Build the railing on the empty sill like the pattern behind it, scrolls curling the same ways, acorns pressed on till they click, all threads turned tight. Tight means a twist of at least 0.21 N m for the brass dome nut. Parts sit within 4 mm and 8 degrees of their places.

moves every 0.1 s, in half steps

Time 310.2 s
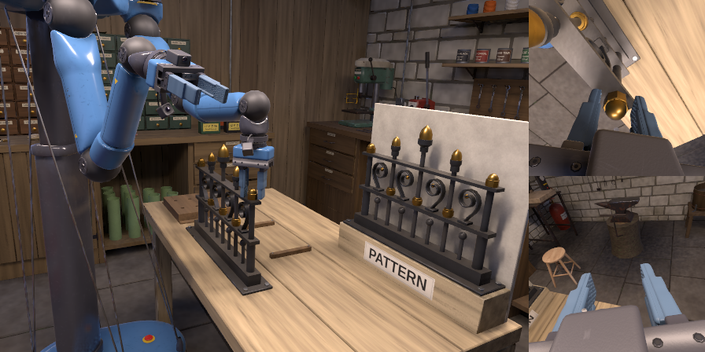C515 R479514432572529437434500425054e401561500 L496582503500600499597500477036e444524565

L499500502500404500500
L500500500500440500500
L498500499500480500500
hold
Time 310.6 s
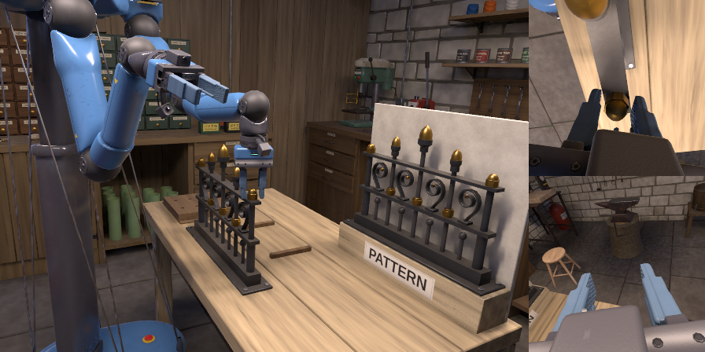C515 R479514432572529437434500425054e401561500 L496582503500600500599500513036e444524565

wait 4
L501498503
hold
hold
hold
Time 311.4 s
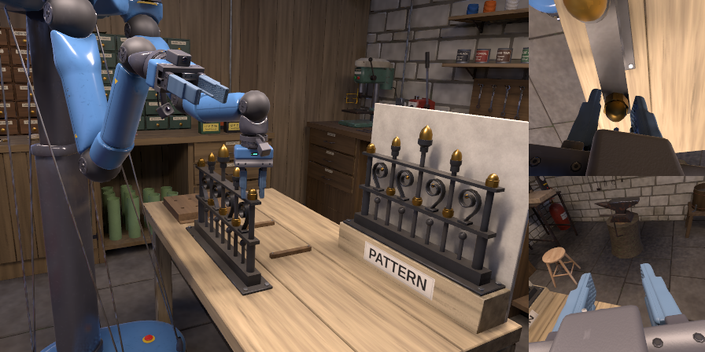C515 R479514432572529437434500425054e401561500 L496582504500600500599500513036e444524565

L499500497500500500483
hold
hold
L500498500500506500500
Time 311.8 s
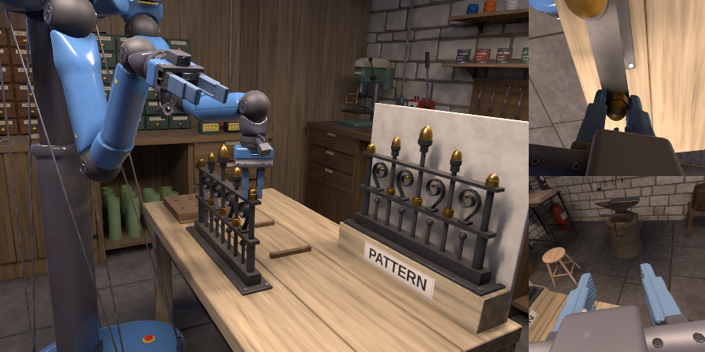C515 R479514432572529437434500425054e401561500 L496582503500600500599500512025e444524565

L500498500500542500500
L500498500500582500500
L500498500500600500500
L500500500500604500500
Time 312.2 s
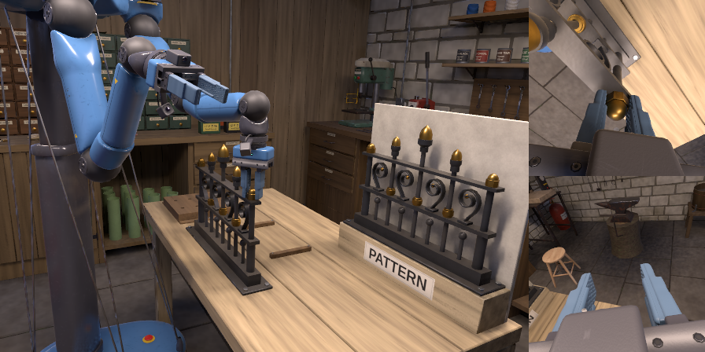C515 R479514432572529437434500425054e401561500 L496582503500600500589500453025e444524565

L500500500500604500500
L500500500500604500500
L500500500500604500500
L500500500500602500500
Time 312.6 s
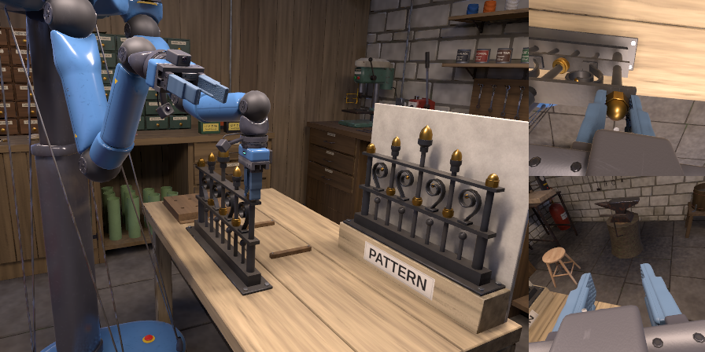C515 R479514432572529437434500425054e401561500 L496582503500600500529500404025e444523564

L500500500500602500500
L500500500498604499500
L500500500498604499500
L500500500500604500500
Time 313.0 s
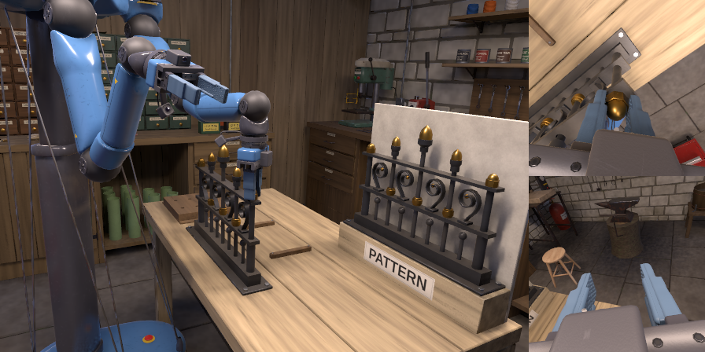C515 R479514432572529437434500425054e401561500 L496582503500600500453500412025e444524564

L500500500500604500500
L500500500498604499500
L500500500498604499500
L500500500500602500500
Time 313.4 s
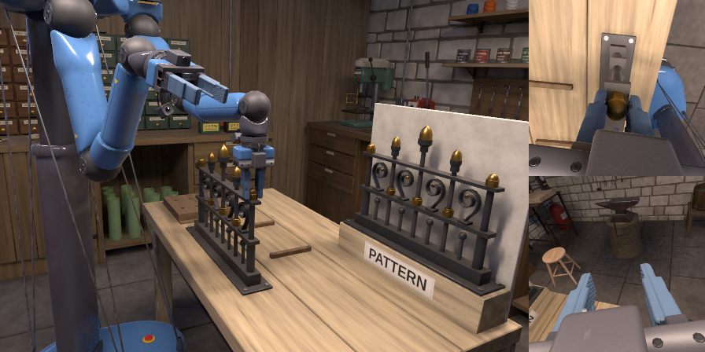C515 R479514432572529437434500425054e401561500 L496582503500600500404500471025e444524564

L500500500498604499500
L500500500498604499500
L500500500500604500500
L500500500500604500500
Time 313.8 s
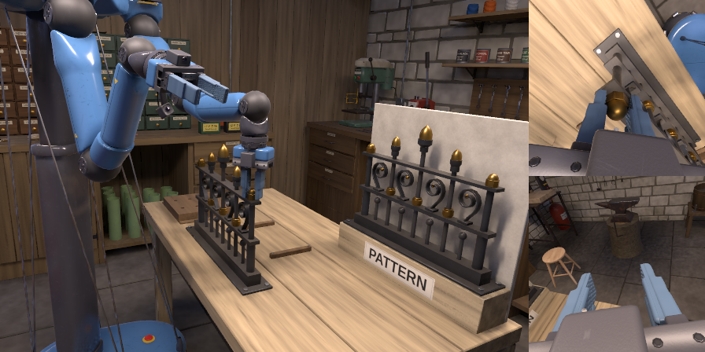C515 R479514432572529437434500425054e401561500 L496582503500600500412500547025e444523564

L500500500500604500500
L500500500498604499500
L500500500498604499500
L500500500498602499500
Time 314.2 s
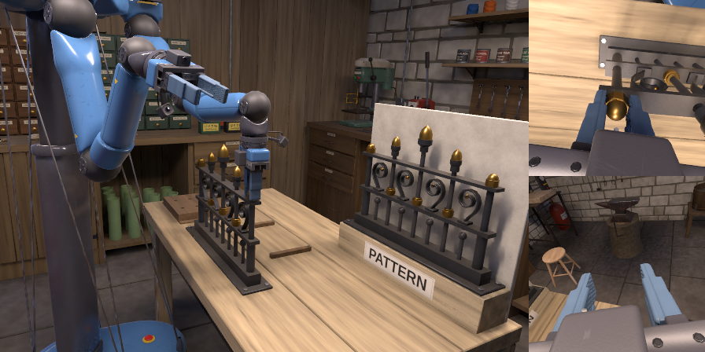C515 R479514432572529437434500425054e401561500 L496582503499600500471500596025e444523564

L500500500498602499500
L500500500498604499500
L500500500498604499500
L500500500498596499500
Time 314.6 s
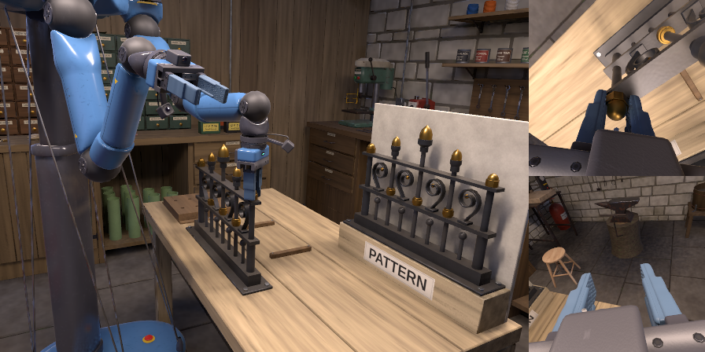C515 R479514432572529437434500425054e401561500 L496582503500600500538500593025e444523564

L500500500498560499500
L500500500498522499500
hold
hold
L500500500498498499511
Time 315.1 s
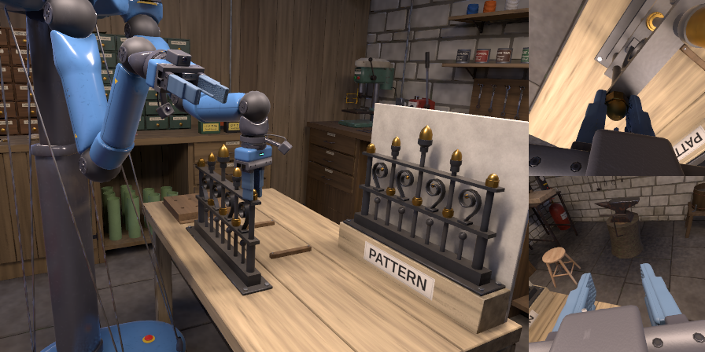C515 R479514432572529437434500425054e401561500 L496582503500600500561500579025e444523564

hold
L500500500500494500500
L500500500500486500500
L500500500500452500500
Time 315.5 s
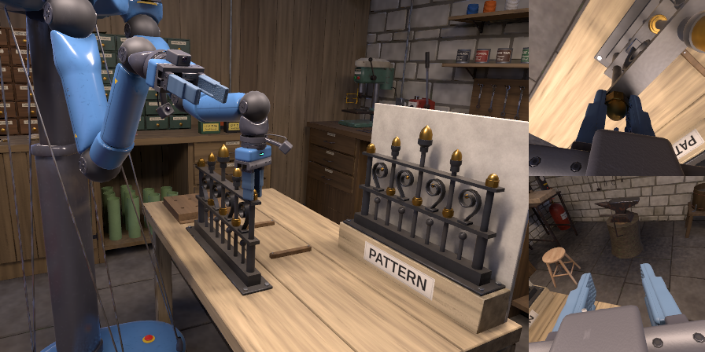C515 R479514432572529437434500425054e401561500 L496582503500600500553500585025e444523564

L500500500500416500500
L500500500500400500500
L500498500500398500500
L499498502500398500500
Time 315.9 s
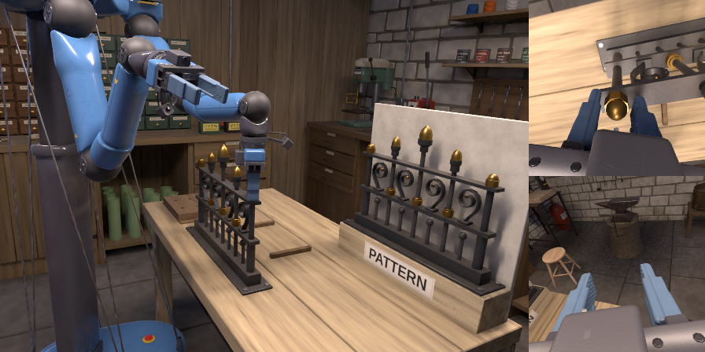C515 R479514432572529437434500425054e401561500 L496582503500600500481500598036e444523564

L497500501500398500500
L498500499500398500500
L500500500500396500500
L500500500500396500500
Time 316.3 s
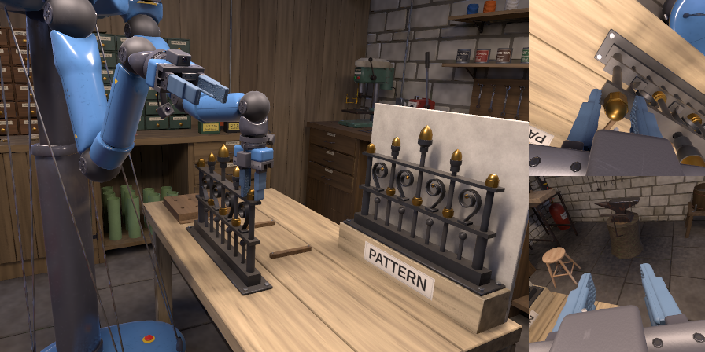C515 R479514432572529437434500425054e401561500 L496582503500600500423500564036e444524564

L500500500500398500500
L499498502500398500500
L499498502500398500500
L500500500499398502500
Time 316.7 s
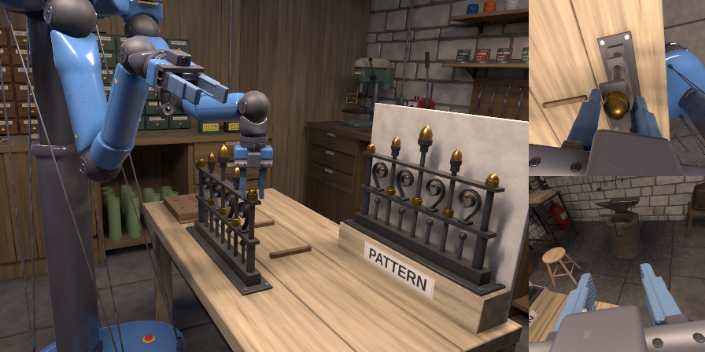C515 R479514432572529437434500425054e401561500 L496582503500600500402500482036e444524565

L500500500499398502500
L500500500500398500500
L500500500500396500500
L500498500500398500500
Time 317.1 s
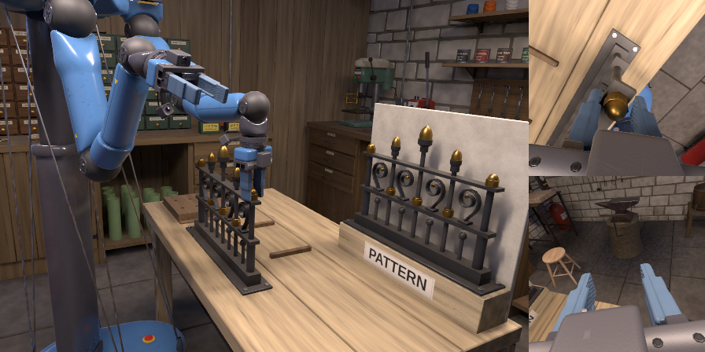C515 R479514432572529437434500425054e401561500 L496582503500600500443500418036e444524565

L499498502500398500500
L497500501500398500500
L498500499499398502500
L500500500499396502500
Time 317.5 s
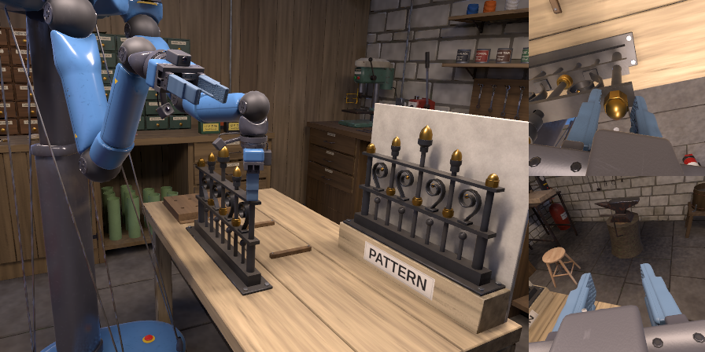C515 R479514432572529437434500425054e401561500 L496582503500600499516499401036e444524565

L502500501500396500500
L500500500500398500500
L498498499500398500500
L499498502500398500500
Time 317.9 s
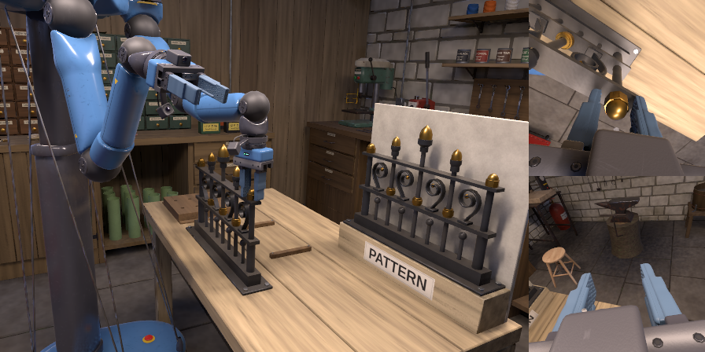C515 R479514432572529437434500425054e401561500 L496582503500600500581500442036e444524565

L499500502500398500500
L500500500500396500500
L500500500500404500500
L500498500500440500500
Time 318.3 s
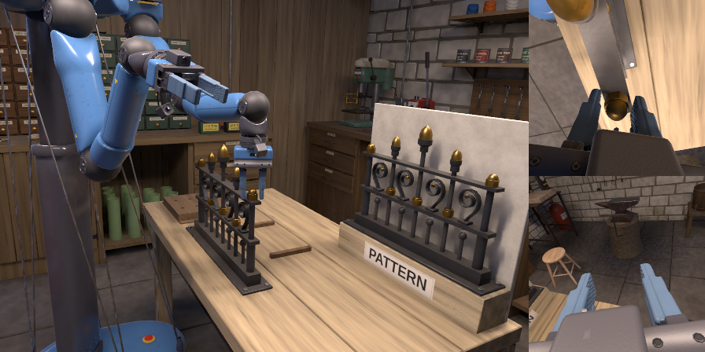C515 R479514432572529437434500425054e401561500 L496582503500600500600500504036e444524565

hold
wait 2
L500500500500500500483
hold
hold
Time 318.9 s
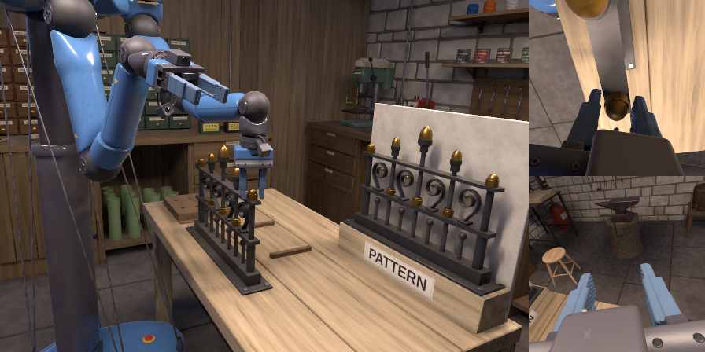C515 R479514432572529437434500425054e401561500 L496582503500600500599500513036e444524564

hold
hold
hold
hold
L499500502500500500492
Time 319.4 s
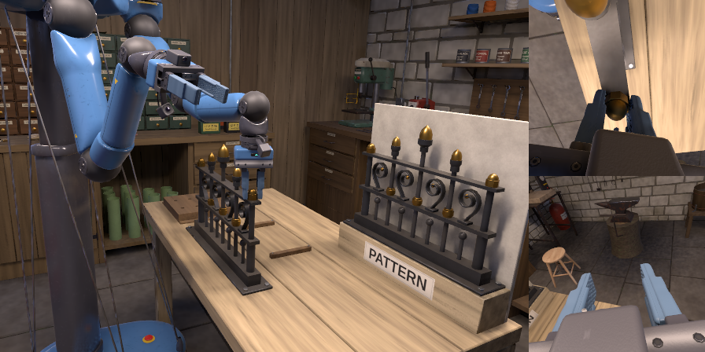C515 R479514432572529437434500425054e401561500 L496582503500600500599500513027e444524564

L499500502500524500500
L499500502500566500500
L499500502500594500500
L499500502500602500500
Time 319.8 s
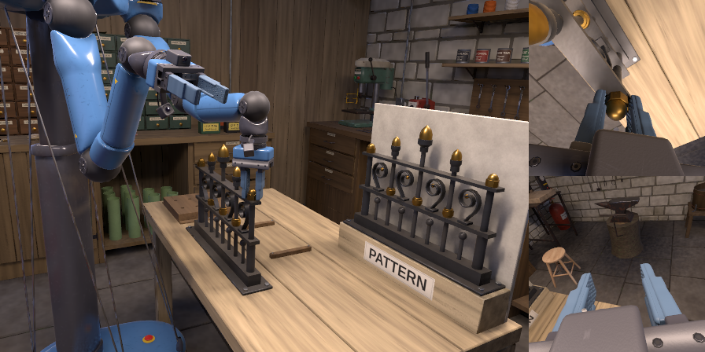C515 R479514432572529437434500425054e401561500 L496582503500600500592500462027e444524565

L500500500500602500500
L500500500500602500500
L500500500500604500500
L500500500500604500500
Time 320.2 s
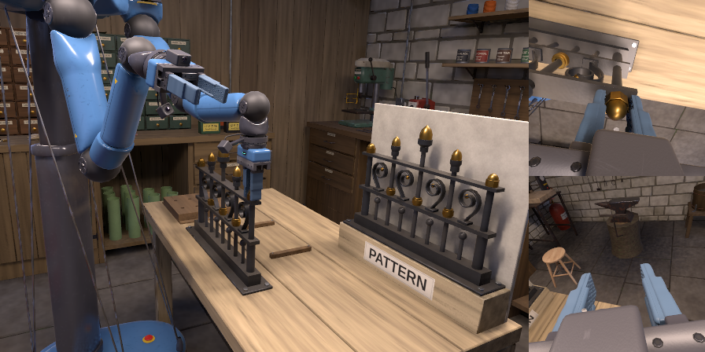C515 R479514432572529437434500425054e401561500 L496582503500600500539500408027e444524564

L500500500500602500500
L500500500500604500500
L500500500500604500500
L500500500500604500500
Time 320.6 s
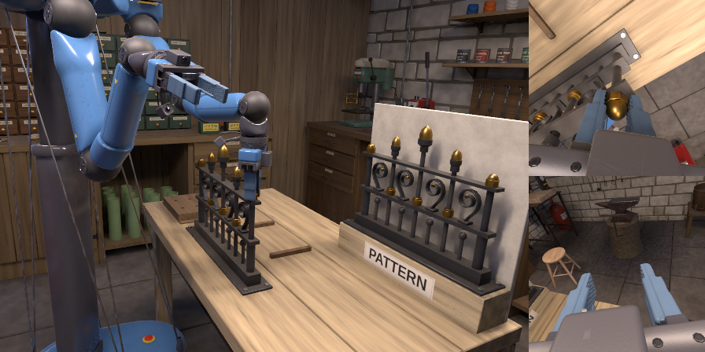C515 R479514432572529437434500425054e401561500 L496582503500600500462500407027e444523564

L500500500500602500500
L500500500498604499500
L500500500498604499500
L500500500500604500500
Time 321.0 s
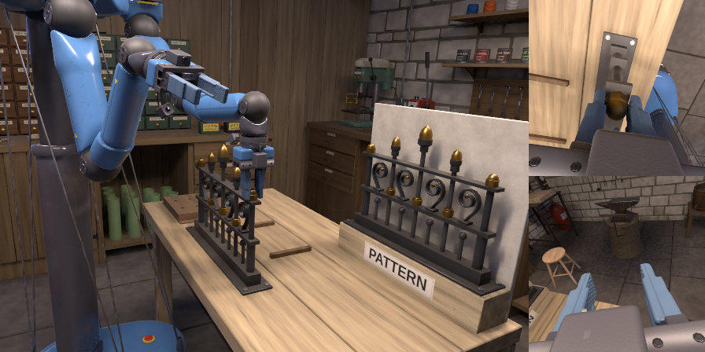C515 R479514432572529437434500425054e401561500 L496583503500600500408500461027e444524565

L500500500500602500500
L500500500500604500500
L500500500500604500500
L500500500500604500500
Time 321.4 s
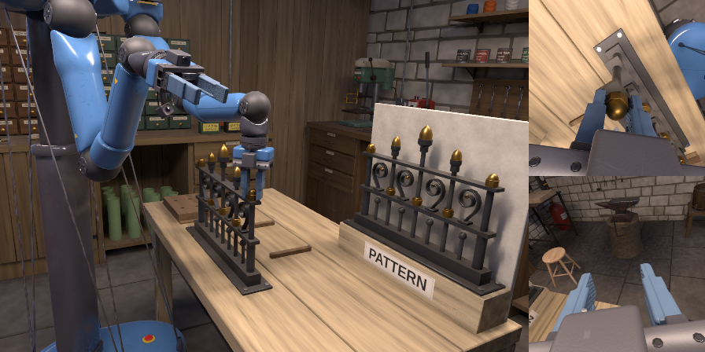C515 R479514432572529437434500425054e401561500 L496583503500600500404500529027e444523564

L498500499498604499500
L498500499498604499500
L498500499498604499500
L498500499498604499500
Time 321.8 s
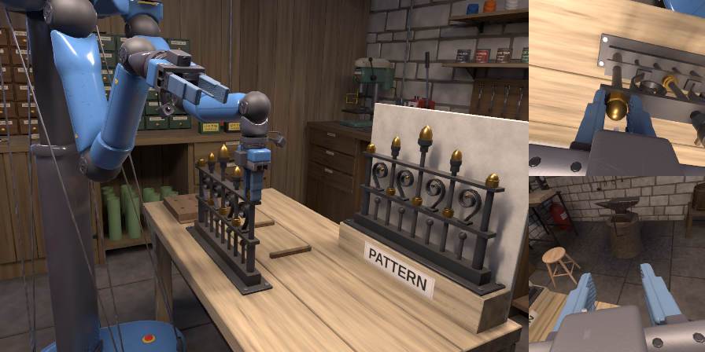C515 R479514432572529437434500425054e401561500 L496583503499600500461500592027e444523564

L498500499498604499500
L500500500498602499500
L500500500498602499500
L500500500498604499500
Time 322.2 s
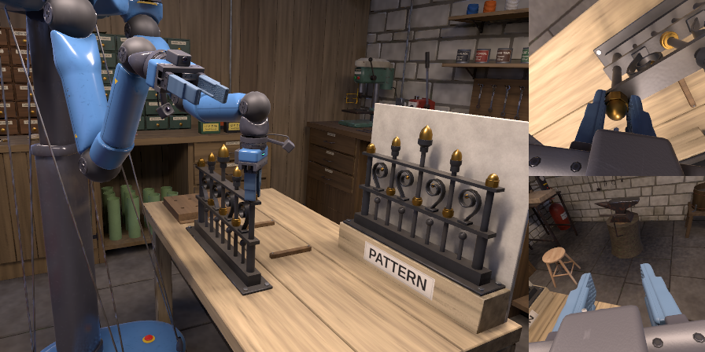C515 R479514432572529437434500425054e401561500 L496583503500600500528500596027e444523564

L498500499498580499500
L497500501498538499500
hold
hold
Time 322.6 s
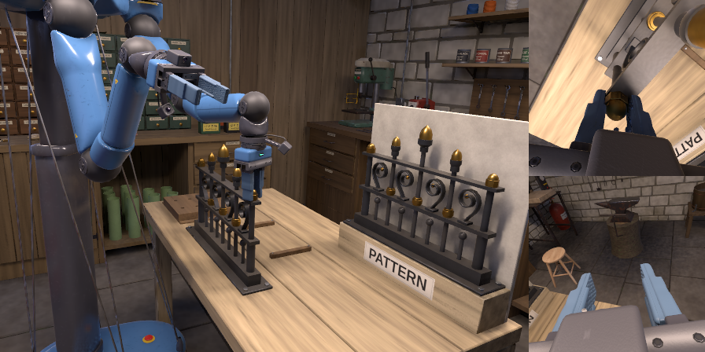C515 R479514432572529437434500425054e401561500 L496583503500600500561500579027e444524565

L499500502500500500500
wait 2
L497500501500498500510
hold
L497500501500496500500
